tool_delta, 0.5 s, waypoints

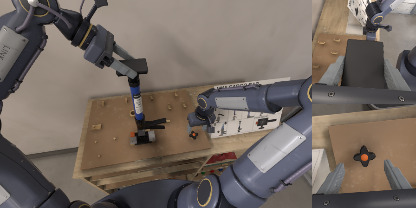R 202 611 354, 0 100 0, -99 0 -16, 68. L -73 239 350, 70 71 11, 16 0 -99, 64. Base. Camera 724, 0 76 65, 100 0 0

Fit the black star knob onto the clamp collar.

R499501530 L490500509500500500489 B500500500
